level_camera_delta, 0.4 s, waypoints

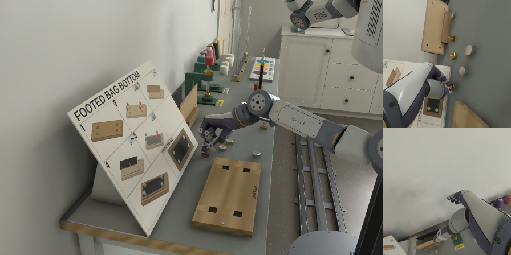R 119 56 1393, -53 57 -62, -71 11 70, 96, tips 15 -12 123, 21 106 124, 4 106 125, -13 107 122, -28 104 102. L 52 490 879, -49 84 -24, 55 8 -83, 0, tips 15 -40 125, 16 -56 126, 6 -43 72, -10 -40 64, -21 -39 58. Base. Camera 515, 1 43 90, 100 -2 0

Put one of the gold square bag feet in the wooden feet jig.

R500500500500500500500 L500476489500503500500t500497499i500503499m500500500r500500500l500500500 B500500500
